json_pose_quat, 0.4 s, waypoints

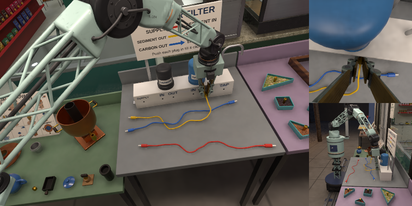R 791 677 68, 0 14 -99, 100 1 1, 15. Camera 597 -96 832, -8 70 -71, 99 -5 -15
{"arm": {"position": [0.791, 0.677, 0.068], "rotation": [0.048, -0.701, -0.709, -0.052], "gripper": 0.015}}

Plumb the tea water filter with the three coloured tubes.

{"arm": {"position": [0.792, 0.674, 0.070], "rotation": [0.048, -0.698, -0.712, -0.052], "gripper": 0.028}}
